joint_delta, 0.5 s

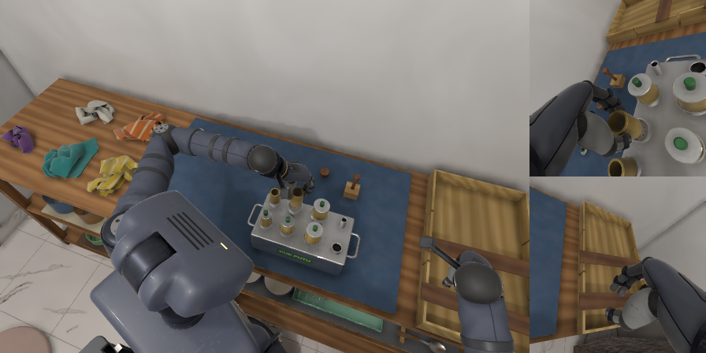R joints 62 73 -42 116 64 -87 45, 511 -369 269, 0 0 -100, 99 -17 0, 25, tips 14 27 124, 24 67 125, 7 66 125, -10 41 66, -22 39 59. L joints 80 41 -74 121 60 -78 51, 495 74 216, 0 -1 -100, -89 46 0, 33, tips 15 -22 124, 24 -70 125, 6 -70 125, -10 -42 56, -22 -41 51. Torso joints 706. Base. Camera 32 -200 1029, 45 39 -81, 65 -76 -1

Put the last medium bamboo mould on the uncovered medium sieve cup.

R500500500500500500500501t500500500i500500500r500500500l500500499 L490502495501487508502485t501486497i499507498m499506498r500500500l501501501 B500500500
